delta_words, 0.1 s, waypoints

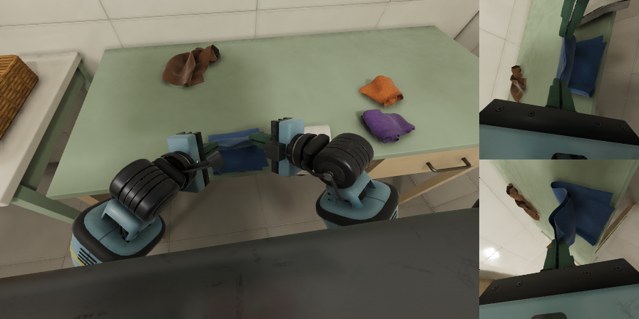R 37 376 293, -62 50 60, 7 80 -59, 2. L -64 384 274, 35 55 76, 11 78 -61, 2. Base. Head -8 58. Camera 1282, 0 85 53, 100 0 0

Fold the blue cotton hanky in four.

R left 8 up 39 away 29 tipnear 8 ccw 1 close 2 L left 8 up 38 away 29 tipnear 8 cw 1 tipright 1 close 2 B500500500 E500500
